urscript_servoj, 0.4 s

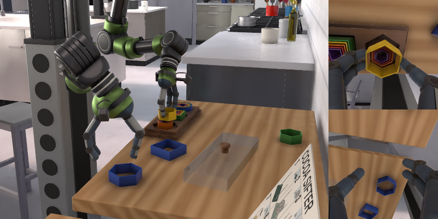R joints 62 -9 124 40 -102 116, 289 -472 967, 0 1 -100, -96 -26 0, 68, tips 0 -43 145, 12 42 147, -12 42 147. L joints -27 -28 128 36 -84 114, 254 60 908, 0 1 -100, -8 -100 -1, 55, tips 0 36 145, 12 -36 147, -12 -36 147. Torso joints 715. Base. Camera 653 -1268 1336, -28 91 -29, 96 30 0
servoj([1.0899, -0.1546, 2.1600, 0.6982, -1.7749, 2.0178]) # right
rq_move(117) # right
set_thumb([0.000, -0.043, 0.145]) # right
set_index([0.012, 0.042, 0.147]) # right
set_middle([-0.012, 0.042, 0.147]) # right
servoj([-0.4708, -0.4839, 2.2349, 0.6348, -1.4701, 1.9877]) # left
rq_move(143) # left
set_thumb([0.000, 0.036, 0.145]) # left
set_index([0.012, -0.036, 0.147]) # left
set_middle([-0.012, -0.036, 0.147]) # left
set_torso([0.715])
set_base([0.000, 0.000, 0.0000])

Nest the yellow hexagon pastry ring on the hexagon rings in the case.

rq_move(116) # right
set_thumb([0.000, -0.044, 0.145]) # right
set_index([0.012, 0.043, 0.146]) # right
set_middle([-0.012, 0.043, 0.147]) # right
servoj([-0.4908, -0.5216, 2.2517, 0.6227, -1.4136, 2.0263]) # left
rq_move(174) # left
set_thumb([0.000, 0.026, 0.144]) # left
set_index([0.012, -0.028, 0.146]) # left
set_middle([-0.012, -0.028, 0.146]) # left
